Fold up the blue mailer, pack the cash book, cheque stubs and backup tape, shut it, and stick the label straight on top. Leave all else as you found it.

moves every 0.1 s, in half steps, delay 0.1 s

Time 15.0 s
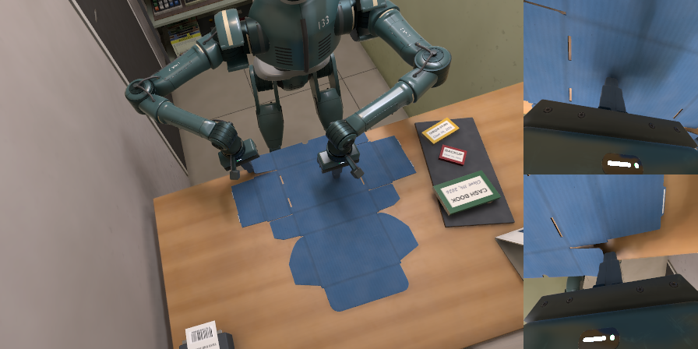C561 R460742385520598506406521473000e387686422 L527743375500600500404500473000e590679417

R550452513
R563462518500500497500 L498514501
R567478520
R567496520
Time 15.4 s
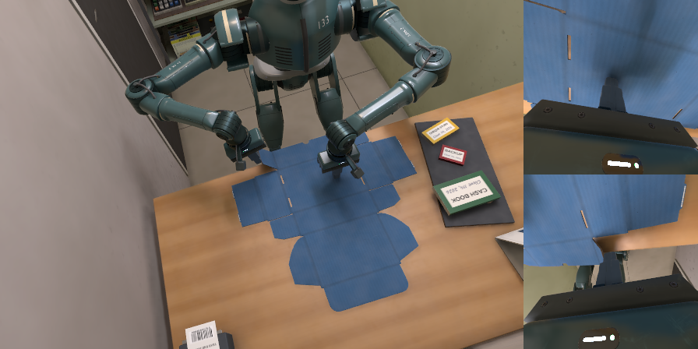C561 R469732387524597507407525473000e390683418 L527743375500600500404500473000e590679417

R568514517
R563532518
R556544515
R540546510e526514478
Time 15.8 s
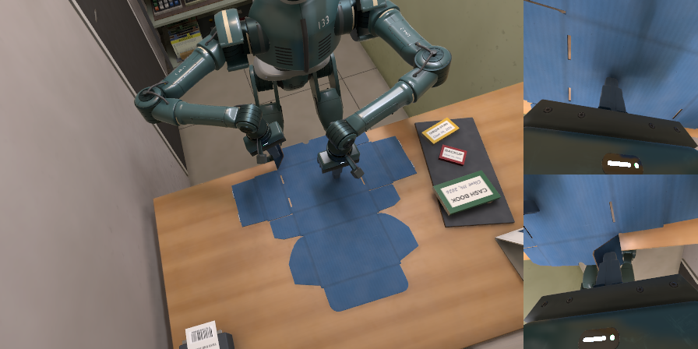C561 R483734391524597507407525473000e399684409 L527743375500600499404500473000e590679417

R525542507e518512487
R511526502e508506494
hold
hold
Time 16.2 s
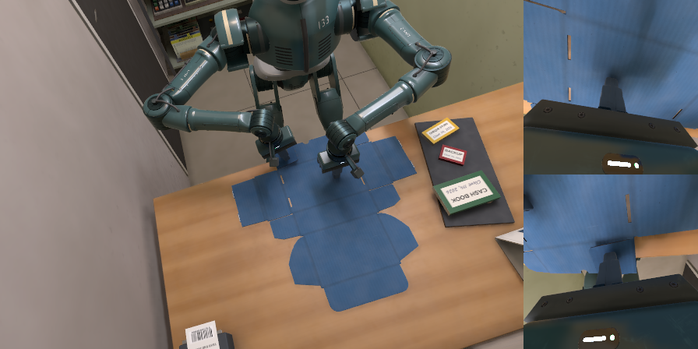C561 R490742393524597507407525473000e404687406 L527743375500600499404500473000e590679417

hold
hold
R484470495
R466440488
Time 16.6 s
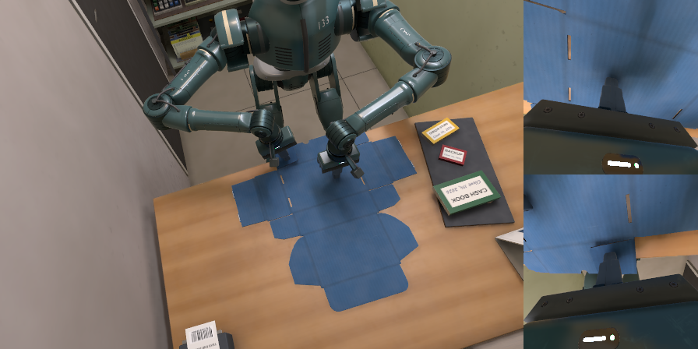C561 R490742393525597507407526473000e403687406 L527743375500600499404500473000e590679417

R443432477499500506500
R431444464498500511500
R450470435496500515500
R480498405496500518500
